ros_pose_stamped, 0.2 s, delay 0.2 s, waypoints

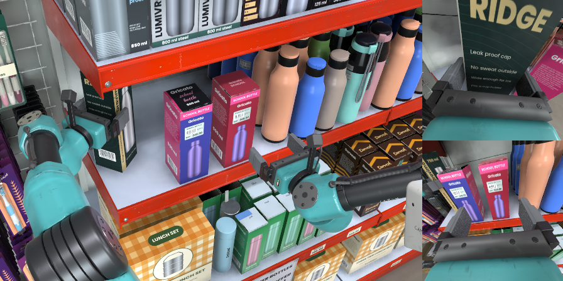R 481 -86 1232, 100 9 0, 9 -100 0, 94. L 739 228 1236, 69 -72 -1, -72 -69 0, 94. Camera -139 371 1952, 66 -32 -68, -40 -92 5
right_pose: {position: {x: 0.4812, y: -0.0857, z: 1.2317}, orientation: {x: -0.707, y: -0.034, z: -0.705, w: 0.032}}
right_gripper: {position: 0.0939}
left_pose: {position: {x: 0.7385, y: 0.2283, z: 1.2356}, orientation: {x: 0.654, y: -0.278, z: 0.647, w: 0.276}}
left_gripper: {position: 0.0940}

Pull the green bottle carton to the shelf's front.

right_pose: {position: {x: 0.4810, y: -0.0861, z: 1.2321}, orientation: {x: -0.708, y: -0.035, z: -0.705, w: 0.031}}
left_pose: {position: {x: 0.7566, y: 0.2096, z: 1.2356}, orientation: {x: 0.659, y: -0.279, z: 0.642, w: 0.277}}
